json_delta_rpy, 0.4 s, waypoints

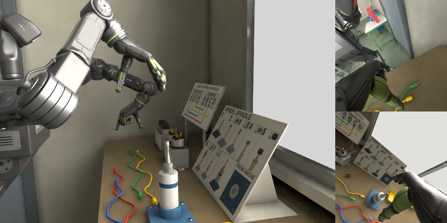R 430 -264 368, 0 0 -100, 100 0 0, 96, tips 15 -12 123, 21 106 124, 4 106 125, -13 107 122, -28 104 102. L 424 308 141, 1 20 -98, 100 1 1, 72, tips 15 12 123, 16 -105 124, 6 -44 74, -10 -40 66, -21 -39 60. Base. Camera 352 -1050 418, 19 97 -15, 98 -20 -3

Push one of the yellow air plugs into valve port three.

{"right": {"position": {"x": -0.3, "y": 0.0, "z": 0.1}}, "left": {"position": {"x": 10.2, "y": 3.4, "z": -39.2}, "rotation": {"roll": -0.8, "pitch": 3.1, "yaw": -0.5}, "grip": 0.57, "thumb": {"thumb_x": 0.0, "thumb_y": -12.0, "thumb_z": 1.0}, "index": {"index_x": 0.0, "index_y": 11.0, "index_z": 1.0}, "middle": {"middle_x": 0.0, "middle_y": 0.0, "middle_z": -0.1}, "ring": {"ring_x": 0.0, "ring_y": -0.1, "ring_z": -0.1}, "little": {"little_x": 0.5, "little_y": 0.1, "little_z": 0.6}}, "base": {"forward": -0.1, "left": 0.1, "turn_left": 0.0}}
